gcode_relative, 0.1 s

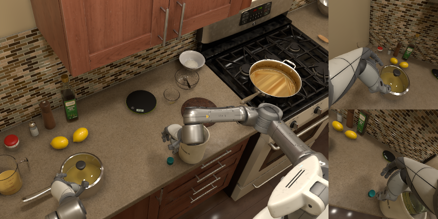R 632 -33 154, 0 3 -100, 99 -16 0, 55, tips 13 15 134, 25 86 136, 7 86 136, -11 44 71. L 659 395 218, 38 -60 -70, -84 -54 0, 46, tips 12 -8 134, 16 -93 135, 7 -47 80, -11 -43 71. Camera -25 577 1457, 49 -41 -77, -56 -82 8

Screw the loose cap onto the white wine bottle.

T1 G91 G1 X-0.1 Y-1.1 Z-21.6 A-0.4 B0.0 C0.0 S55.0
T2 G91 G1 X0.0 Y0.0 Z0.0 A0.0 B0.0 C0.0 S46.4
